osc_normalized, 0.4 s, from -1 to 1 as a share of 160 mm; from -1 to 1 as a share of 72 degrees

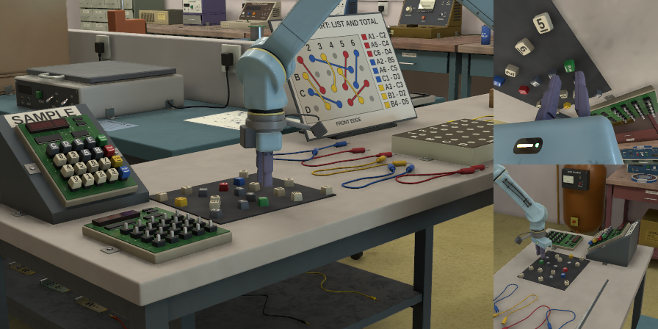R 370 -443 913, 1 0 -100, 47 88 0, 23. Camera 1334 548 1259, -66 -71 -23, -73 68 -2

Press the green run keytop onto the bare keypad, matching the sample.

[0.019, -0.013, -0.147, 0.000, 0.000, 0.000, 0.35]
